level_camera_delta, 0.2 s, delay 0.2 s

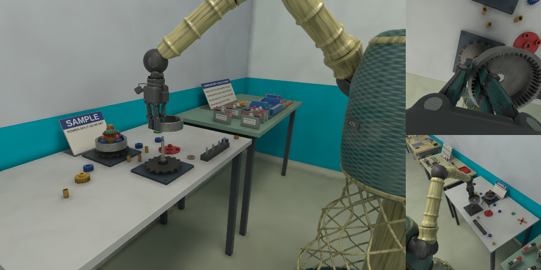R -166 287 936, -1 100 -1, 53 1 85, 15. Base. Camera 483, 1 33 94, 100 -3 0

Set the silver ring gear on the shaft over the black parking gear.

R490501461502500499485 B500500500
